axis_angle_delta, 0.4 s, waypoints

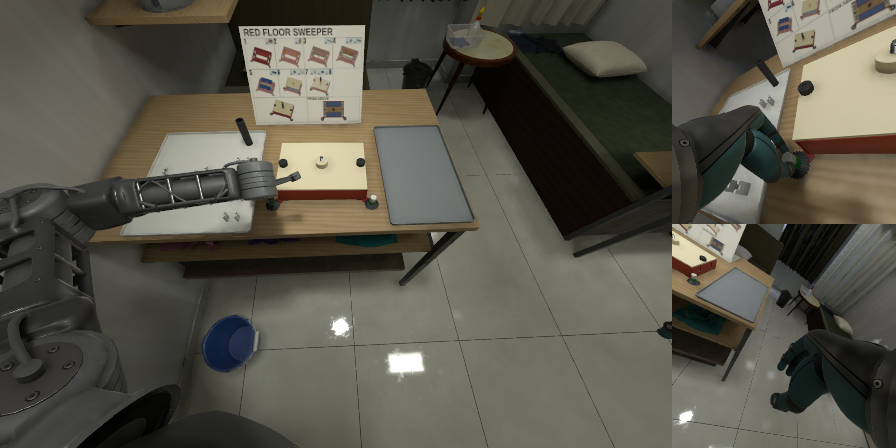R 451 -408 1076, 0 0 -100, 95 30 0, 36, tips 15 21 124, 24 72 126, 6 72 125, -10 41 66. L 463 401 885, 0 0 -100, -49 -87 0, 5, tips 15 -32 124, 16 -61 125, 7 -44 70, -10 -40 62. Base. Head 29 61. Camera 217 32 1443, 42 23 -88, 49 -87 0

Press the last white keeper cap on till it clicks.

right position: 0.0 0.0 0.0; gripper: 3.6; thumb: 0.0 -0.1 0.0; index: 0.0 0.0 0.0; middle: 0.0 0.1 0.0; ring: 0.0 0.0 0.0
left position: 0.0 -0.1 0.3; gripper: 0.0; thumb: 0.1 -0.9 -0.2; index: 0.1 1.0 -0.3; middle: 0.0 0.0 -0.5; ring: 0.0 -0.1 -0.5
base: 0.0 0.0 0.0
